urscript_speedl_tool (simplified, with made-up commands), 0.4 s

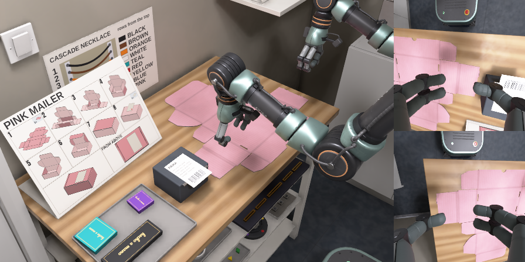R 365 767 1205, -13 98 -16, -62 -21 -76, 40, tips 0 -29 130, 12 28 131, -12 28 131. L 93 769 877, 13 98 16, -62 20 -76, 40, tips 0 29 130, 12 -28 130, -12 -28 130. Base. Camera 927, -1 65 76, 100 1 0

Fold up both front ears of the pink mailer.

right: speedl(in_tool([0.002, -0.001, -0.001, 0.00, 0.00, 0.00]), a=5)
right: rq_move(173)
right: set_thumb([0.000, 0.000, 0.000])
right: set_index([0.000, 0.000, 0.000])
right: set_middle([0.000, 0.000, 0.000])
left: speedl(in_tool([0.002, -0.002, -0.002, 0.01, 0.01, 0.00]), a=5)
left: rq_move(174)
left: set_thumb([0.000, 0.000, 0.000])
left: set_index([0.000, 0.000, 0.000])
left: set_middle([0.000, 0.000, 0.000])
set_base([0.050, 0.040, -0.076])
